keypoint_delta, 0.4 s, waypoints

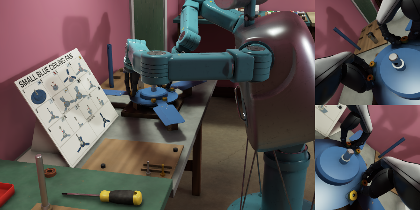R 17 541 1638, 0 100 0, -89 0 45, 18, tips 14 30 124, 24 62 125, 5 63 125. L -109 540 1565, 0 100 -1, 36 -1 -93, 17, tips 15 -30 124, 24 -63 125, 6 -61 125. Base. Camera 616, -1 36 93, 100 2 0

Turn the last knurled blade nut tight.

R500501500498499528502499473t500500500i500500500m500500500 L500500500524501519475501484t500500500i500499500m500498500 B500500500
